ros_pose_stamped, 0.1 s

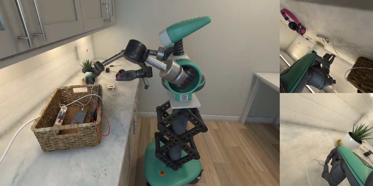R 684 -73 959, 14 7 -99, 73 -68 5, 0, tips 17 35 106, 19 55 108, 7 44 68, -10 41 61, -22 40 55. L 438 -7 1062, 90 44 3, -40 79 46, 21, tips 15 -22 125, 16 -72 126, 7 -43 74, -10 -40 66, -21 -39 60. Base. Camera 236 1007 1494, 4 -88 -47, -100 -5 1
right_pose: {position: {x: 0.6843, y: -0.0728, z: 0.9590}, orientation: {x: -0.914, y: -0.398, z: -0.077, w: 0.007}}
right_gripper: {position: 0.0000}
right_thumb: {thumb_x: 0.0172, thumb_y: 0.0351, thumb_z: 0.1056}
right_index: {index_x: 0.0188, index_y: 0.0551, index_z: 0.1076}
right_middle: {middle_x: 0.0067, middle_y: 0.0442, middle_z: 0.0685}
right_ring: {ring_x: -0.0100, ring_y: 0.0414, ring_z: 0.0610}
right_little: {little_x: -0.0217, little_y: 0.0403, little_z: 0.0554}
left_pose: {position: {x: 0.4381, y: -0.0066, z: 1.0621}, orientation: {x: 0.011, y: 0.697, z: 0.322, w: 0.640}}
left_gripper: {position: 0.0206}
left_thumb: {thumb_x: 0.0153, thumb_y: -0.0220, thumb_z: 0.1246}
left_index: {index_x: 0.0155, index_y: -0.0719, index_z: 0.1257}
left_middle: {middle_x: 0.0066, middle_y: -0.0433, middle_z: 0.0742}
left_ring: {ring_x: -0.0098, ring_y: -0.0402, ring_z: 0.0658}
left_little: {little_x: -0.0215, little_y: -0.0388, little_z: 0.0598}
base: {forward: 0.0000, left: 0.0000, turn_left: 0.000}

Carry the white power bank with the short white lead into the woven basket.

right_pose: {position: {x: 0.6820, y: -0.0739, z: 0.9995}, orientation: {x: -0.911, y: -0.406, z: -0.077, w: 0.008}}
right_thumb: {thumb_x: 0.0178, thumb_y: 0.0373, thumb_z: 0.1047}
right_index: {index_x: 0.0197, index_y: 0.0520, index_z: 0.1054}
right_middle: {middle_x: 0.0066, middle_y: 0.0443, middle_z: 0.0687}
right_ring: {ring_x: -0.0100, ring_y: 0.0413, ring_z: 0.0610}
right_little: {little_x: -0.0214, little_y: 0.0404, little_z: 0.0556}
left_pose: {position: {x: 0.4409, y: -0.0089, z: 1.0688}, orientation: {x: 0.030, y: 0.716, z: 0.269, w: 0.643}}
left_thumb: {thumb_x: 0.0155, thumb_y: -0.0219, thumb_z: 0.1246}
left_index: {index_x: 0.0155, index_y: -0.0721, index_z: 0.1257}
left_middle: {middle_x: 0.0066, middle_y: -0.0433, middle_z: 0.0743}
left_ring: {ring_x: -0.0099, ring_y: -0.0402, ring_z: 0.0656}
left_little: {little_x: -0.0212, little_y: -0.0388, little_z: 0.0599}
base: {forward: 0.0000, left: 0.0001, turn_left: 0.000}
